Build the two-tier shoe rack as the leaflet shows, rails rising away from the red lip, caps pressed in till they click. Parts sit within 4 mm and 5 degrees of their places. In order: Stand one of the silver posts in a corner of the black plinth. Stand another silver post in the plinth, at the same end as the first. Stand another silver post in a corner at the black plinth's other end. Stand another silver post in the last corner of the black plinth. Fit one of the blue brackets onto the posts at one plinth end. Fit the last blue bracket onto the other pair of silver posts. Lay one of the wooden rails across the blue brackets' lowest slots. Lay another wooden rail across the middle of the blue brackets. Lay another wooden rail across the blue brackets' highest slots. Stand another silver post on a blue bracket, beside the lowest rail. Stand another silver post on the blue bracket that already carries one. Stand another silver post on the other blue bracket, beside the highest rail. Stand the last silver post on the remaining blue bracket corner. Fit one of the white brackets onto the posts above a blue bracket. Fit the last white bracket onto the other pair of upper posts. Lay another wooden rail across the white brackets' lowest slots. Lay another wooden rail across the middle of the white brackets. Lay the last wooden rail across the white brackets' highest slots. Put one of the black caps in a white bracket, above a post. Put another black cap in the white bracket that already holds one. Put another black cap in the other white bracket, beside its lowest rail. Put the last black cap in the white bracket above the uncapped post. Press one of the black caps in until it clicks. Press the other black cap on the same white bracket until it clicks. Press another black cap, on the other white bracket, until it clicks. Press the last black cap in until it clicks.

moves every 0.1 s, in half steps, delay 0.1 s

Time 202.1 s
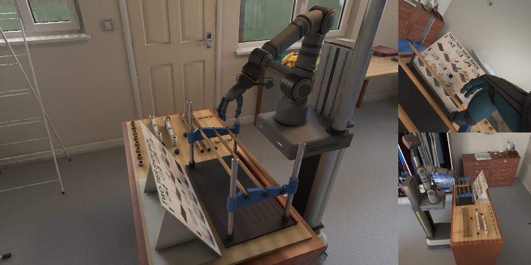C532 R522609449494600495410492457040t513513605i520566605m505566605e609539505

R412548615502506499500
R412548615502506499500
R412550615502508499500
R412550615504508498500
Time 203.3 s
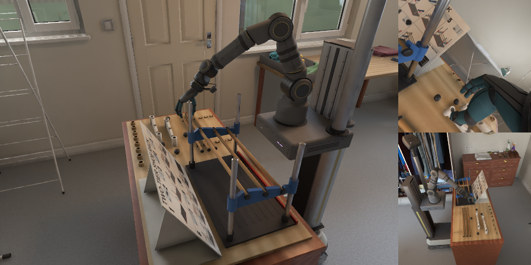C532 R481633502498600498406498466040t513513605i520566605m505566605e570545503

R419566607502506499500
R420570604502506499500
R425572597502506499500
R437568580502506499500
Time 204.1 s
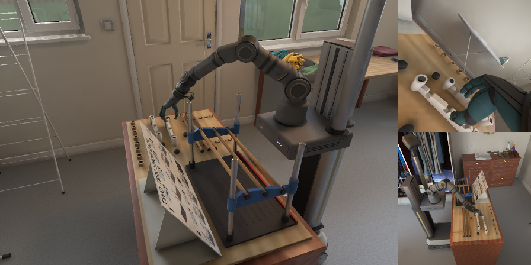C532 R460654530500600500404500471040t513513605i520566605m505566605e546567514

hold
R498502501500502500500
hold
hold
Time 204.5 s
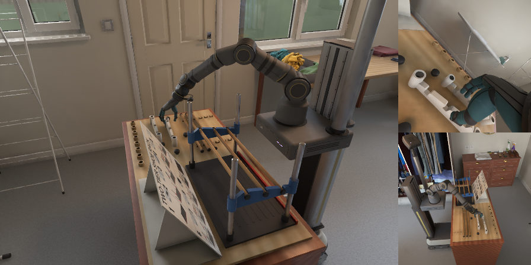C532 R459656531500600500404500472040t513513605i520566605m505566605e545569515

hold
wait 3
R503500496
hold
hold
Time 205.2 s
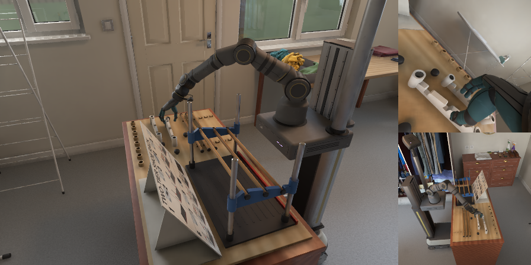C532 R459656531500600500404500472040t513513605i520566605m505566605e545569515

hold
hold
R499528498t500504500i500496500m500496500
R498556496500498500500t500505500i500495500m500495500
R498578496t500505500i500495500
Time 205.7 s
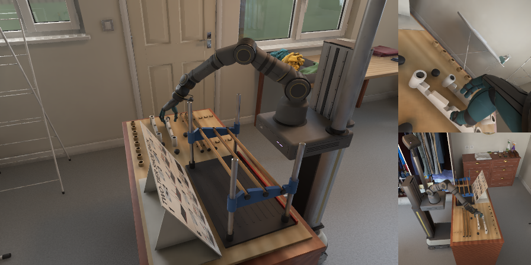C532 R459657531500600500404500472039t513514605i520565605m505565605e545569515

R498580496t500502500i500498500
R499566498t500504500i500498500m500498500
R500550500t500501500i500498500
R500530500t500502500
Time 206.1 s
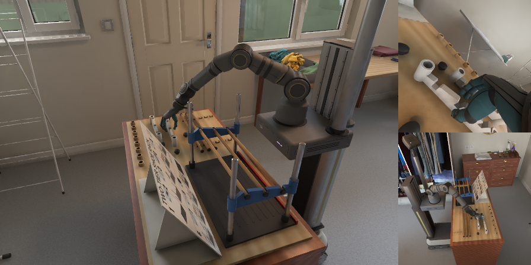C532 R459669530500600500404500472030t513518605i520560605m505561605e542575518

Rt500506498i500496499m500497499
R500504500t500501500i500499500m500499500
Ri500501500
hold
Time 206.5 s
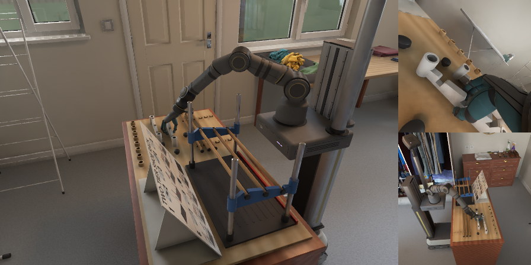C532 R459673530500600500404500472025t513521604i520558605m505559605e541578519

Ri500501500
Rt499503501i499497501m498497501
Rt501510498i499494499m499494498
Rt501511498m499494498
Rt502511498i499494499m500494498
